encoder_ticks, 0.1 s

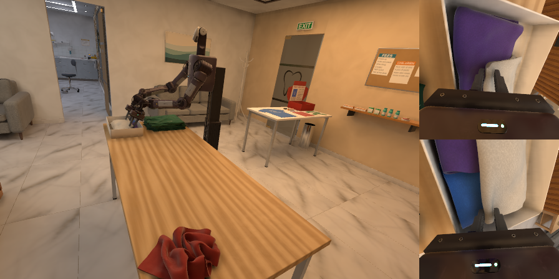R joints 35 22 -40 61 -37 -42 -33, 643 -163 857, 44 11 -89, 86 22 46, 22. L joints 22 -7 -37 62 32 -63 111, 594 28 858, 45 11 -89, 86 22 46, 22. Torso joints 866. Base. Camera 452 1718 1423, -29 -89 -36, -96 27 11
2443,2298,1589,2747,1623,1571,1667,22,2293,1966,1628,2757,2408,1336,3314,22,866,0,0,2048

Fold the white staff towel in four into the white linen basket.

2444,2299,1599,2757,1601,1559,1678,22,2293,1969,1626,2770,2414,1318,3308,22,866,0,0,2048
